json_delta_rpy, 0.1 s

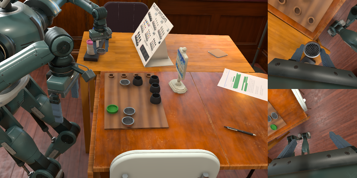R 400 -330 319, 1 0 -100, 0 -100 0, 110. L 283 374 137, 1 0 -100, -81 -59 -1, 54. Base. Camera 693 -911 838, -13 80 -58, 98 20 5

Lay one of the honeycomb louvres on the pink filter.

{"left": {"position": {"x": -12.6, "y": 19.7, "z": 2.8}, "rotation": {"roll": 0.1, "pitch": 0.0, "yaw": -1.8}, "grip": 0.43}}
